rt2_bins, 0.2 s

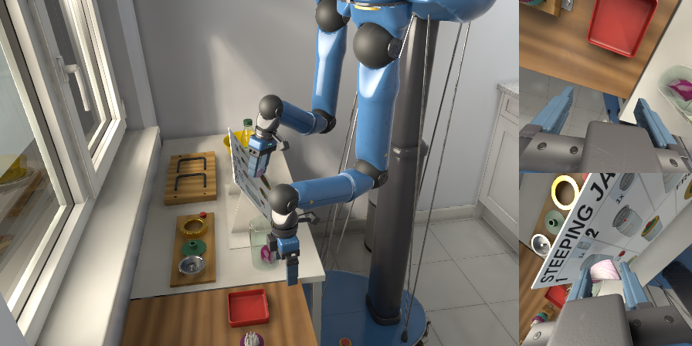R 379 19 248, 25 2 -97, -66 -73 -19, 44. L 339 366 138, 0 0 -100, 16 -99 0, 94. Base. Camera 444 1197 925, -5 -86 -50, -99 10 -6

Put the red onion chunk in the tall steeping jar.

0 128 164 117 125 142 145 143 128 128 128 128 128 128 0 128 128 128
